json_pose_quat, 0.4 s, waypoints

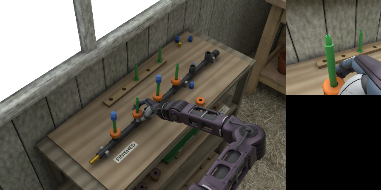R 490 -444 973, 44 55 -71, 78 -62 0, 43, tips 14 16 104, 21 71 106, 6 74 106, -8 34 56, -18 33 50. Base. Camera -55 133 1960, 45 -50 -74, -74 -67 1
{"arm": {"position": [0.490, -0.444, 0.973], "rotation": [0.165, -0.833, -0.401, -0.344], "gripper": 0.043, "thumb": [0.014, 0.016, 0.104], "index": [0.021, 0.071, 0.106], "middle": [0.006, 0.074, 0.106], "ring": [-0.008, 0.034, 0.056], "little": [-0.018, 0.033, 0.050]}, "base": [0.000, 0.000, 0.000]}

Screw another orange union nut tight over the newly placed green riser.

{"arm": {"position": [0.477, -0.468, 0.973], "rotation": [0.165, -0.834, -0.399, -0.345], "gripper": 0.036, "thumb": [0.013, 0.013, 0.104], "index": [0.020, 0.061, 0.104], "middle": [0.005, 0.060, 0.104], "little": [-0.017, 0.033, 0.050]}, "base": [-0.001, 0.000, -0.002]}
